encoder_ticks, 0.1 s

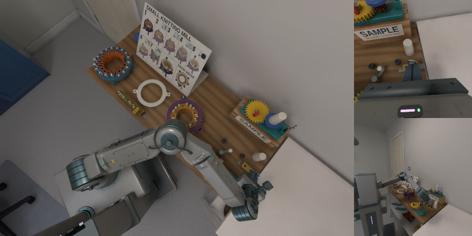R joints 96 67 -66 84 -72 -79 -106, -303 -589 105, 16 -67 -72, -98 -22 0, 2. Torso joints 483. Base. Camera -108 -324 937, 24 -12 -96, -51 -86 -2
3141,2815,1293,3002,1229,1153,846,2,483,0,0,2048

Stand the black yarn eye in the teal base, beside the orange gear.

3089,2801,1265,3084,1260,1208,891,0,483,0,0,2048
